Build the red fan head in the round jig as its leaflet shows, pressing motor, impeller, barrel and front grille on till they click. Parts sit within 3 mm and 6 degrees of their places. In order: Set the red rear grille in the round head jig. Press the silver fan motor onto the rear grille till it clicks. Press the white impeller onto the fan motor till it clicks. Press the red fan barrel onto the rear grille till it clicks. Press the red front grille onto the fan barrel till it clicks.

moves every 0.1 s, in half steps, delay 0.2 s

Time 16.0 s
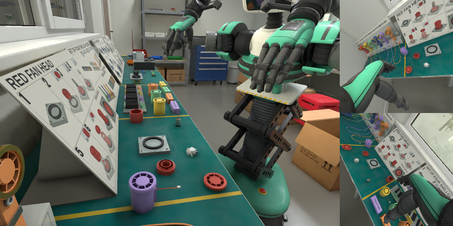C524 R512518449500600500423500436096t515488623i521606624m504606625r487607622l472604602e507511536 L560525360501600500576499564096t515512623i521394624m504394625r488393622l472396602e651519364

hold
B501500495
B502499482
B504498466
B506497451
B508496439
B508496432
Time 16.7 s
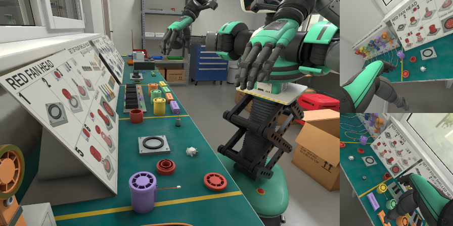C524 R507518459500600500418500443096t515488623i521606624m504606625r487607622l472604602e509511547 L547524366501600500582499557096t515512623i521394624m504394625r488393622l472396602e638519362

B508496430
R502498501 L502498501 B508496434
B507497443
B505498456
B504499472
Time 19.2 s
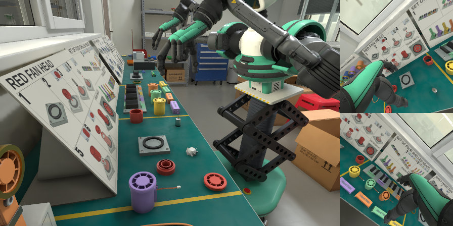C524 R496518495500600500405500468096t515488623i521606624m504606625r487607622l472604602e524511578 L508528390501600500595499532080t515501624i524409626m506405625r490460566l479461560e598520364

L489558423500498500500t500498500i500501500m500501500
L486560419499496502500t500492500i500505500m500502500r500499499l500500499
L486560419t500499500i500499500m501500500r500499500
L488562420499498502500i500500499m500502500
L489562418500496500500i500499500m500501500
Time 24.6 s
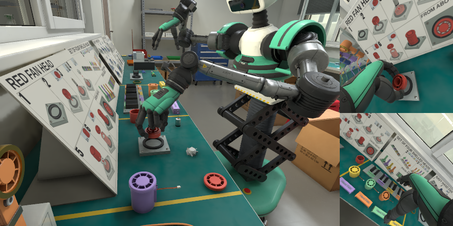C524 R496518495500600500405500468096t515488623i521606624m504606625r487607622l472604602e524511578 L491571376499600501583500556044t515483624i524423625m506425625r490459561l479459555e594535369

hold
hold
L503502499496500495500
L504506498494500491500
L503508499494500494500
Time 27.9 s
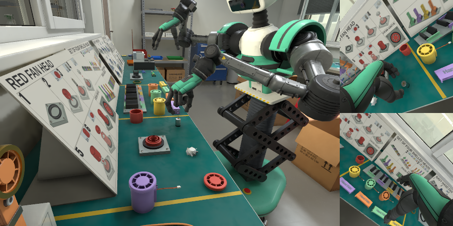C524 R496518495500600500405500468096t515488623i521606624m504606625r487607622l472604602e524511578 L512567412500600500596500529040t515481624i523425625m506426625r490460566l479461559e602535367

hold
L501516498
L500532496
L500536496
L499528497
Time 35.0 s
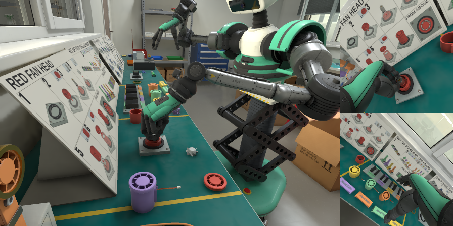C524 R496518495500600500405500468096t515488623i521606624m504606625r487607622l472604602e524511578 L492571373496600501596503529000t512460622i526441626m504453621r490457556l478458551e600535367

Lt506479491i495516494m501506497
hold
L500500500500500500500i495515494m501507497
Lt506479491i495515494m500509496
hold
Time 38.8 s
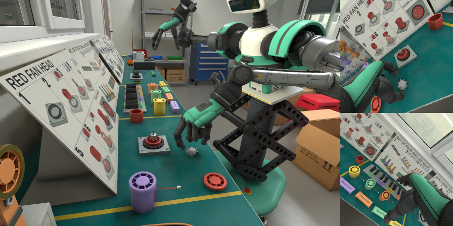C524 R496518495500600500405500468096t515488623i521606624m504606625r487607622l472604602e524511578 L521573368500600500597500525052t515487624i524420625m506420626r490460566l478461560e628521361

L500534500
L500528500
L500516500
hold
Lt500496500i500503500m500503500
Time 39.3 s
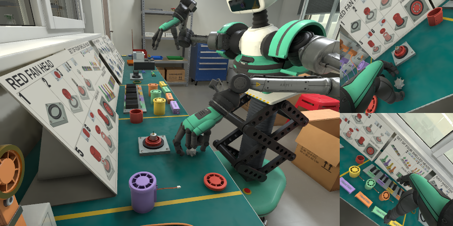C524 R496518495500600500405500468096t515488623i521606624m504606625r487607622l472604602e524511578 L520579368500600500597500525053t515487624i524420625m506420625r490460566l478461560e628523361

Lt500491500i500508500m500509500
Lt500487500i500512500m500512500
Li500512500m500512500
Lt500488500i500512500m500512500
Lt500488500i500505500m500506500
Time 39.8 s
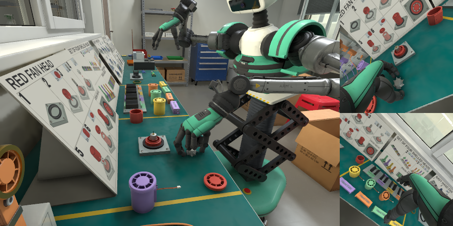C524 R496518495500600500405500468096t515488623i521606624m504606625r487607622l472604602e524511578 L521579368500600500597500525038t515482625i524429625m506429626r490460566l478461560e628523361

Lt500487499i500505500m500505500
Lt501493498i499501499m500501499
Lt501490497i499504499m500504498r500500498l501500498
Lt501487496i499505498m500505497r500500497
Ll501500497
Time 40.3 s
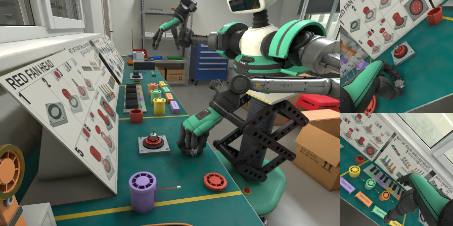C524 R496518495500600500405500468096t515488623i521606624m504606625r487607622l472604602e524511578 L521579368500600500597500525026t514477626i524437626m506437626r490460566l478461560e628523361

Lt501486497i499505499m499506498r500500497
Lr500500497l501500498
Ll500500498
Lm500506498r500500497l500500498
L501500498
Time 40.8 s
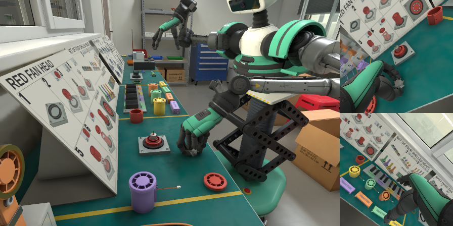C524 R496518495500600500405500468096t515488623i521606624m504606625r487607622l472604602e524511578 L520579368500600500597500525024t514477624i523439625m506438625r490460561l479460556e628523361

L501486498r500499497l500499498
L500466500
L494440501499498502500
L486424503499496502500i499506498m500507497r499499499l500499498
L460424511500494500500e453512500
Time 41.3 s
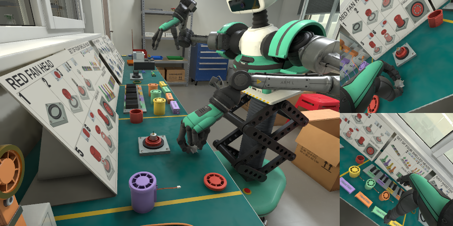C524 R496518495500600500405500468096t515488623i521606624m504606625r487607622l472604602e524511578 L520575368500600500597500526023t515476624i523438625m506437626r490459558l479459553e628522361

L433436518500494500500
L412460521498494499500r500499499
L405484524498494499500
L410500524499494502500
L422508520498494503500
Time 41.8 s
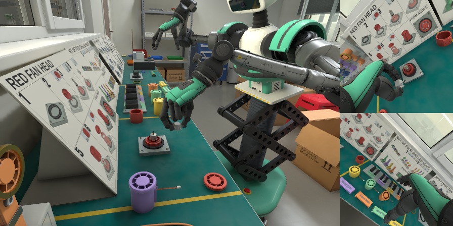C524 R496518495500600500405500468096t515488623i521606624m504606625r487607622l472604602e524511578 L503560372500600500595500531023t515476624i523439625m506438625r490458556l478459551e608529363

L448516513
L472522507499498502500
L490516501
hold
hold
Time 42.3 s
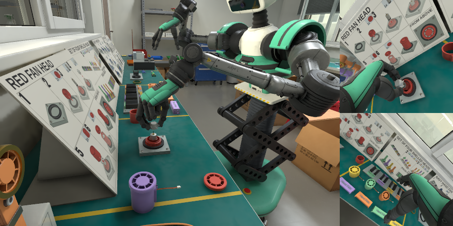C524 R496518495500600500405500468096t515488623i521606624m504606625r487607622l472604602e524511578 L490563375499600500594501534023t515476624i523439625m506438625r490458556l478459551e596533368

hold
hold
hold
L501500498
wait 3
L502502501498500499500
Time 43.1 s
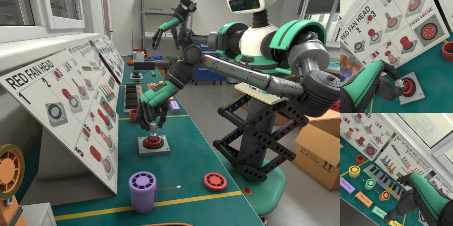C524 R496518495500600500405500468096t515488623i521606624m504606625r487607622l472604602e524511578 L490563375499600499594501534023t515476624i523439625m506438625r490458556l478459551e596533368

L501504503
L499508502497500501500
L500510500
L502510501
L502510501
L500510500
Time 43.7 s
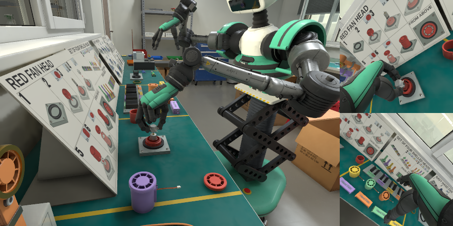C524 R496518495500600500405500468096t515488623i521606624m504606625r487607622l472604602e524511578 L490565375499600498594502534023t515476624i523439625m506438625r490458556l478459551e596534368

L500508500
L500504500
hold
hold
L500508500t500485497i499506498m500509496r500499500
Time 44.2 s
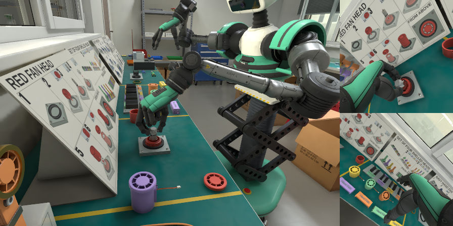C524 R496518495500600500405500468096t515488623i521606624m504606625r487607622l472604602e524511578 L490567375499600498594502534023t515476624i523439625m506438625r490458556l478459551e596535368

L500514500
L502518501
L502522501
L501526498m500508497
L501530498
L501530498t502484497m500507498
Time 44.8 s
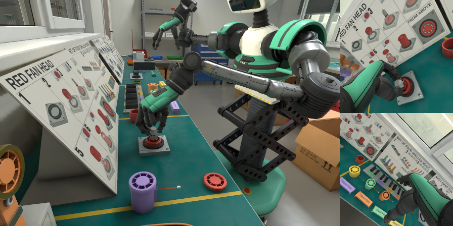C524 R497518495500600500405499468096t515488623i521606624m504606625r487607622l472604602e524511578 L490568375498600497594503534022t514476624i523439625m506438625r490457556l478459551e596535368

L501532498
hold
hold
L501516498
L501504498
L500498500
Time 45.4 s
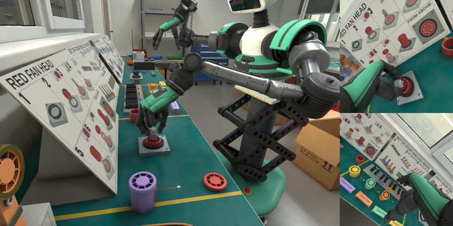C524 R497518496500600500405499468096t515488623i521606624m504606625r487607622l472604602e524511578 L490568375498600497594503534022t514475624i523439625m506438625r490457556l478459551e596535368

L500494500
L500494500500500500500
Lt502484496i499508498m499509497
hold
hold
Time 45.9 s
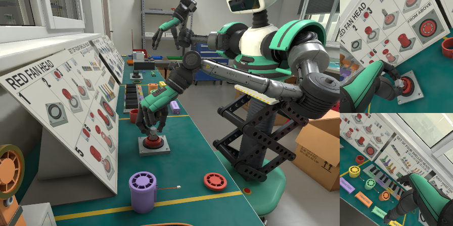C524 R496518495500600500405500468096t515488623i521606624m504606625r487607622l472604602e524511578 L490567375499600498594501534022t514475625i524439625m506438626r490457556l478459551e596535368

hold
L500498496t501488497i499506498m500507497
L500498493e500492496
Lt501492498i500500499m500502498r500501502l500500501
Lt500501499i500491500m500492499r500504504l500501503
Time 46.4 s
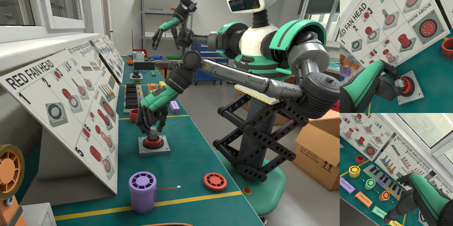C524 R496518495500600500405500468096t515488623i521606624m504606625r487607622l472604602e524511578 L490567375499600498594501534022t515475625i524439625m506438626r490457556l478459551e596535368

Lt500506500i501485500m500486499r500502508l500501505
Lt500508500i500486500m500486499r500501507l501501504
Lt500508500i500492500m500492500
Lt500503500r500500502l500500502
Lr500500502
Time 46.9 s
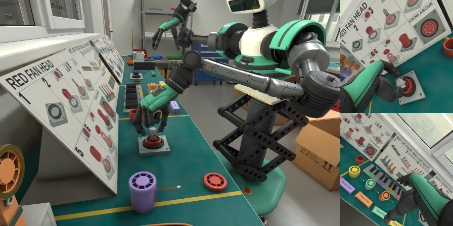C524 R496518495500600500405500468096t515488623i521606624m504606625r487607622l472604602e524511578 L490567374499600498594502534044t515482624i524424625m506424625r490460565l479460556e596534368

L499498502t500502500i500498500m500498500r500500501l500500502
L500482504t500507500i500492500m500492500
L501464510t500512500i500488500m500488500
L491452530500504500500l500501501
L479452553501510498500
L466464575501514498500
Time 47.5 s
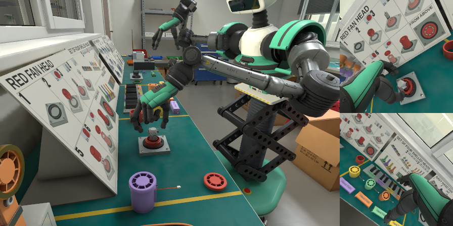C524 R496518495500600500405500468096t515488623i521606624m504606625r487607622l472604602e524511578 L490563375499600498594502534059t515490624i524416625m506416625r490460566l478460558e595533368

L459480590501514498500l501500501
L456492598500514500500
L456496598502516501500e444498538
L455502599502516501500
L456508595502516501500
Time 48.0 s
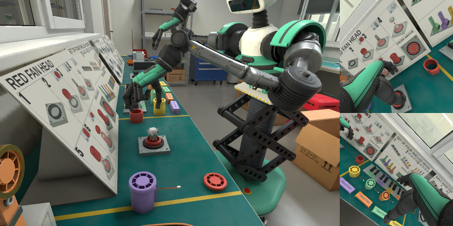C524 R496518495500600500405500468096t515488623i521606624m504606625r487607622l472604602e524511578 L480555397500600499598500522070t515496624i524411625m506411625r490460566l479461560e579532376

L463526583500514500500
L473538563500512500500
L485542536
L495536511
L500522500502500501500
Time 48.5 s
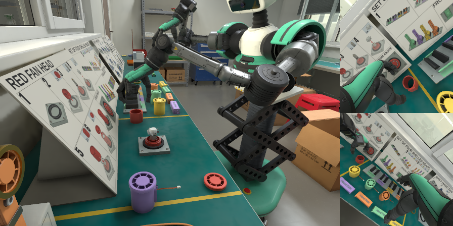C524 R496518495500600500405500468096t515488623i521606624m504606625r487607622l472604602e524511578 L471560417500600499599500510070t515496624i524411625m506411625r490460566l479461560e570534385

hold
hold
hold
L500512500500502500500
L500524500
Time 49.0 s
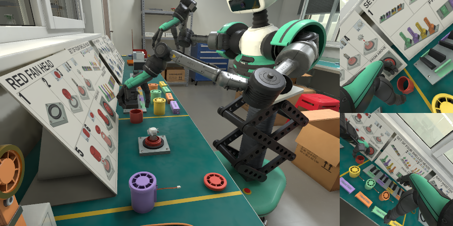C524 R496518495500600500405500468096t515488623i521606624m504606625r487607622l472604602e524511578 L470565418500600500600500509070t515496624i524411625m506411625r490460566l479461560e570536386

L502532501500502500500
L502534501500502500500
L500530500
L500520500
L502510501
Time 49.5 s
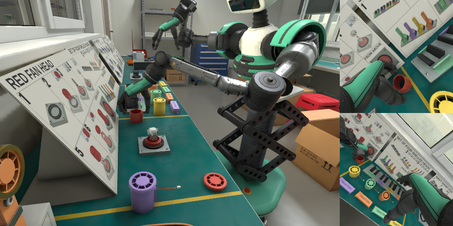C524 R496518495500600500405500468096t515488623i521606624m504606625r487607622l472604602e524511578 L470573418500600500600500507070t515496624i524411625m506411625r490460566l479461560e571539387

hold
hold
Lt500496500i500504500m500503500
Lt500490500i500510500m500508500
Lt500487500i500514500m500512500
Lt500488500i500513500m500512500
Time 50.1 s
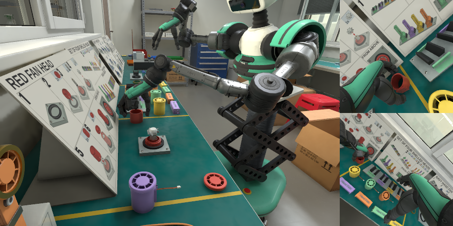C524 R496518495500600500405500468096t515488623i521606624m504606625r487607622l472604602e524511578 L471574419500600500600500507066t515494624i524413625m506413625r490460566l479461560e572540387

Lt500489500i500505500m500511500
Lt500503500i500499500m500505500
Lt501500500i499502500m500500499
L500500500t501497499m500500499r500500498l500500498
Lt500494500r500500497
Li500503500m500502500l500500497
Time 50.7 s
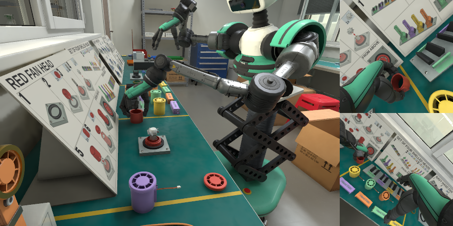C524 R496518495500600500405500468096t515488623i521606624m504606625r487607622l472604602e524511578 L470574419500600500600500507047t515486624i524423625m506426625r490460566l479461560e572540387

Lr500500497
Ll500500498
Lr500499498l500499498
L500496500
L500480500e497486493
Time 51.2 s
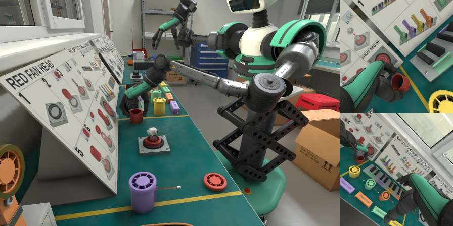C524 R496518495500600500405500468096t515488623i521606624m504606625r487607622l472604602e524511578 L470574419500600500600500507046t515485625i524424626m506425625r490460562l478460556e572540387

L501458498
L504430493500498500500
L510412483500494500500
L522414457500492500500
L534434429498490499500
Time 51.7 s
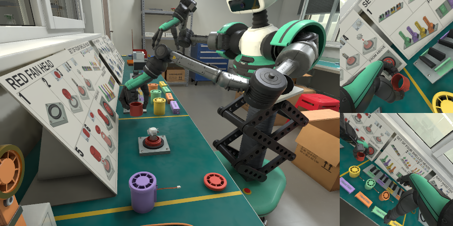C524 R496518495500600500405500468096t515488623i521606624m504606625r487607622l472604602e524511578 L471561417500600500600500509046t515485625i524424626m506425625r490459561l478460555e571534385

L543460407498490499500
L548482398500490500500
L550496395501490498500e565492451
L549500397500490500500
L545504403500490500500
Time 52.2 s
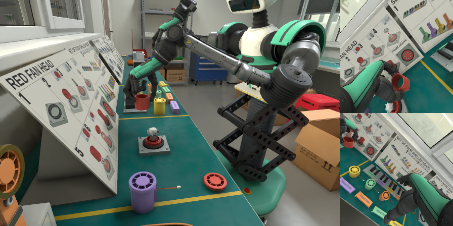C524 R496518495500600500405500468096t515488623i521606624m504606625r487607622l472604602e524511578 L482552394500600500598500518046t515485625i524424626m506425625r490459561l478460555e583531373

L541510415500492500500
L528516440
L516522466498498499500
L508516486
hold
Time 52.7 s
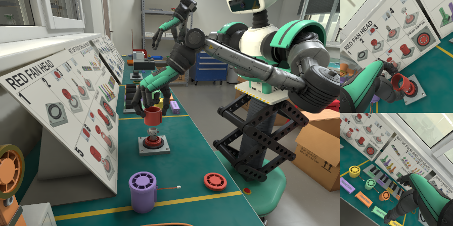C524 R496518495500600500405500468096t515488623i521606624m504606625r487607622l472604602e524511578 L491555375499600499597501524046t514485625i524424626m506425625r490459561l478460555e595531367

hold
hold
L497502501503500499500t501487498i499507499m500506499
L496506500506500499500t502474494i499513497m500512496r500500499
L498508499t504463488i498519495m500517494r500499498l500500498
L500510500i498519495r500500497l500499498
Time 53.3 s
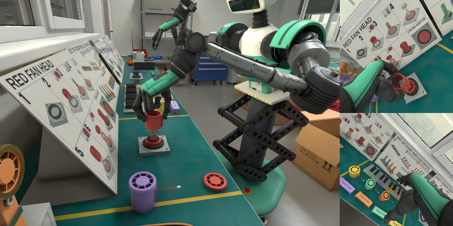C524 R496518495500600500405500468096t515488623i521606624m504606625r487607622l472604602e524511578 L491556375500600500597500524044t515484625i524425626m506426625r490459561l478460555e596531367

L500514500t504463488i497521495m499519494r500499497l500499498
L500520500l500499498
L500524500r499499498
L502526501
L502524501
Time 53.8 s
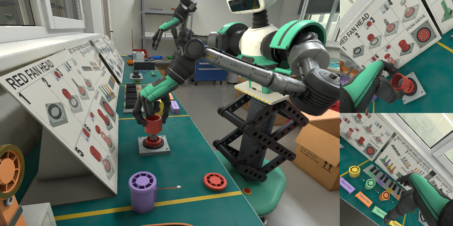C524 R496518495500600500405500468096t515488623i521606624m504606625r487607622l472604602e524511578 L491561375500600501597499524042t515483624i524425625m505427625r490458557l478458552e596532367

L500522500
L500516500
L500514500
L500510500
L500508500
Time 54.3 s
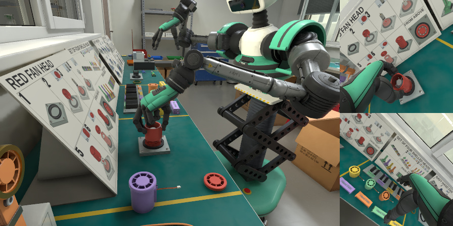C524 R496518495500600500405500468096t515488623i521606624m504606625r487607622l472604602e524511578 L491566375500600501597499524042t515483624i524425625m505427625r490458556l478458552e597534368

L502508501
L502510501
L500514500
L500520500
L500524500
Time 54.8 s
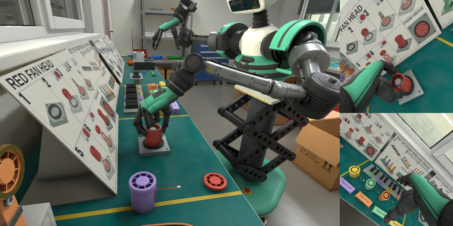C524 R496518495500600500405499468096t515488623i521606624m504606625r487607622l472604602e524511578 L491568375500600501597500524042t515483624i524425625m505427625r490458556l478458552e597535368

L500526500
L500528500
L500530500
hold
hold
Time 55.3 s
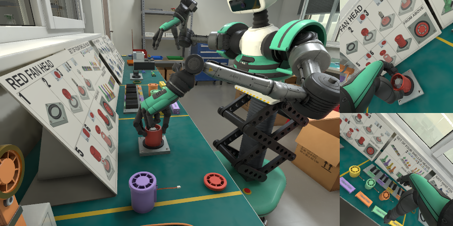C524 R497518495499600500405499468096t515488623i521606624m504606625r487607622l472604602e524511578 L491568375499600501597501524042t514484624i524426625m505428625r490458556l478458552e597535368

L500514500
L500502500e502492497
L500496500
L502492501
hold
hold
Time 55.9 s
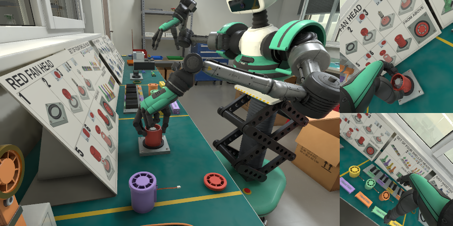C524 R496518495500600500405500468096t515488623i521606624m504606625r487607622l472604602e524511578 L491567375500600501597499524042t515484624i524426625m505428625r490458556l478458552e597534367

hold
hold
L501502498
L500504500t503471493i499515497m500513496l500500499
L500504500t501490499i500505499m500505499l500500499
Lt500501500i500499500m500499500l500500501
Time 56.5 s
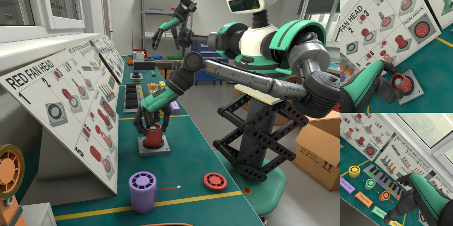C524 R496518495500600500405500468096t515488623i521606624m504606625r487607622l472604602e524511578 L491567375500600501597499524042t515484624i524426625m505428625r490458556l478458552e597534367

Lt500501500m500499500l500500501
Lt500501500i499498500m500498500
Lt500501500i500498500m500498500
Lt500504500i500494500m500494500r500501501l501500501
Lt500507500i500491500m500491500r500501504
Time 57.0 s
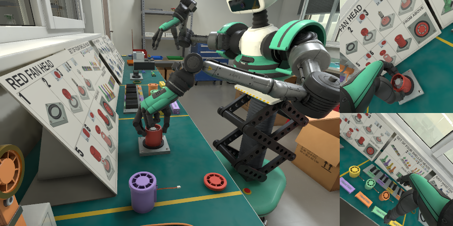C524 R496518495500600500405500468096t515488623i521606624m504606625r487607622l472604602e524511578 L491568375500600501597499524048t514487624i524423625m505425625r490458556l477458552e597534368

Lt500505500i500494500m501492500l501502503
Lt501502500r500501507l500501503
L500496500t501500500i500498500m501497500l501502505
L500476500t500505500i500494500m500493500r500501505
L504456498t500505500m500494500l501501503
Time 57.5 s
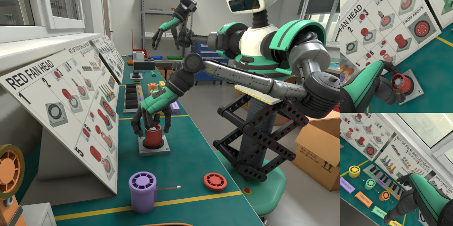C524 R496518495500600500405500468096t515488623i521606624m504606625r487607622l472604602e524511578 L491568375500600501597499524062t515492624i524416625m506416625r490459563l478460555e597534368

L522444483500494500500
L542444462500488500500l500500501
L562458442500484500500l500500501
L576478429500482500500
L582492424500480500500
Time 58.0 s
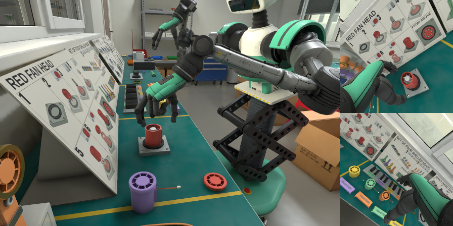C524 R496518495500600500405500468096t515488623i521606624m504606625r487607622l472604602e524511578 L499555368500600501595500531072t515497624i524410625m506410625r490460566l478461559e603529364

L585498423499480497500
L584502425499480497500
L581506425500480500500
L577520428500480500500
L571538433500482500500
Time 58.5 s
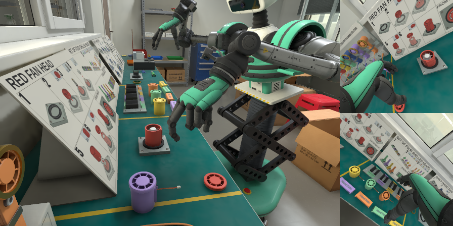C524 R496518495500600500405500468096t515488623i521606624m504606625r487607622l472604602e524511578 L518555350500600500589500546073t515497624i524410625m506410625r490460566l478461559e622522361

L552562454498482499500
L529574476498484499500
L510566492
L502546497500496500500
L502524501
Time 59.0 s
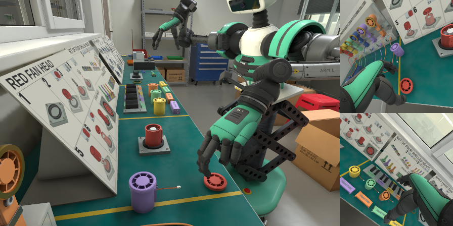C524 R496518495500600500405500468096t515488623i521606624m504606625r487607622l472604602e524511578 L532570337500600500581500559073t515497624i524410625m506410625r490460566l478461560e636513361

hold
L500500500
L500500500
L500502500
L500514500
L499530502
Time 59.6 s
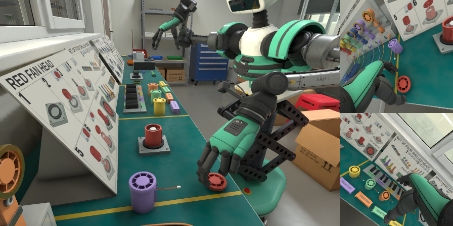C524 R496518495500600500405500468096t515488623i521606624m504606625r487607622l472604602e524511578 L532573337500600500580500560073t515497624i524410625m506410625r490460566l478461560e636513361

L501534503
L502528501
L500514500
L500504500
L500502500
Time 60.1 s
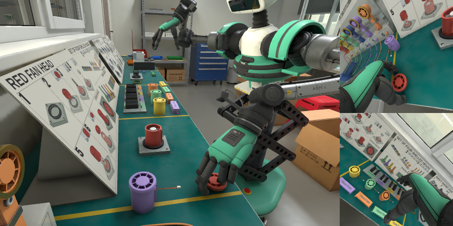C524 R496518495500600500405500468096t515488623i521606624m504606625r487607622l472604602e524511578 L532579338500600500580500560073t515497624i524410625m506410625r490460566l478461560e635515361

Lt500497500i500502500m500503500
Lt500491500i500508500m500508500
Lt500487500i500512500m500512500
Lt500487500i500512500m500512500
Lt500488500i500511500m500511500
Lt500489500i500505500m500505500
Lt501500500i500501500m500499500
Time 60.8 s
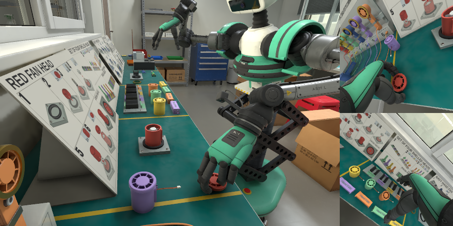C524 R496518495500600500405500468096t515488623i521606624m504606625r487607622l472604602e524511578 L532579338500600500580500560055t515490624i524421626m506421625r490460566l478461560e635515361

Lt501495499i499503499m500501499r500500499l501500499
Lt501490499i499505499m500504499r500500497l501500497
Lt501486499i499506499m500506499
Lm500504499r500500497l501500497
Lt501485499i499508499m500505499r500500497l501499497
Lm500506499
